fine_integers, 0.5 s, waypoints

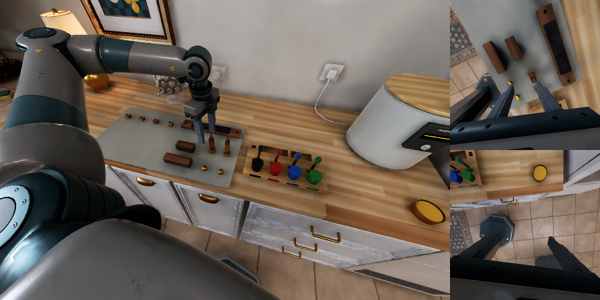R 370 -425 1226, 0 0 -100, 0 -100 0, 128. L 477 324 1059, 1 -1 -100, 100 -2 1, 59. Base. Head 30 50. Camera 121 38 1504, 56 32 -77, 50 -87 0
36960,-42490,122615,-31390,3,34,12800,47726,32424,105949,22404,21905,13,5947,0,0,0,5228,8702

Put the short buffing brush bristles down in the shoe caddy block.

36954,-42433,122658,-31407,2,17,12800,45888,43318,100401,19385,24673,32,5947,-5,3,-3,5224,8702
